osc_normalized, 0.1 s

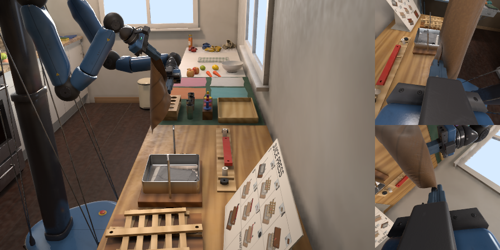R 493 -80 426, 64 40 -65, 9 81 58, 2. L 525 -9 254, -8 -90 -42, -99 10 -3, 2. Base. Camera 662 -1465 709, -3 92 -40, 100 2 -3

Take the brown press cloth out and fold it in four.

[-0.007, -0.019, -0.028, 0.029, 0.041, -0.086, 1.00, -0.018, 0.045, 0.019, 0.065, -0.042, 0.040, 1.00, 0.000, 0.000, 0.000]
